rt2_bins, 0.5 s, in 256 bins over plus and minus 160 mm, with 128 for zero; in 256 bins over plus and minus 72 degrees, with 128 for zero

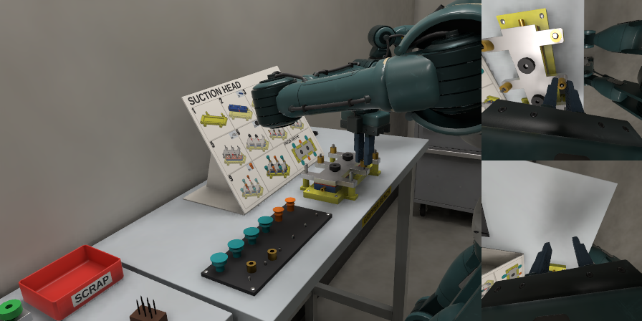R 357 -362 121, 0 1 -100, -91 -41 0, 41. L 296 -82 73, 0 0 -100, -94 34 0, 16. Base. Camera -67 893 468, 57 -75 -35, -81 -58 -8

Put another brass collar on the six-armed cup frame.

0 128 128 128 128 128 128 159 128 128 122 128 128 128 241 128 128 128
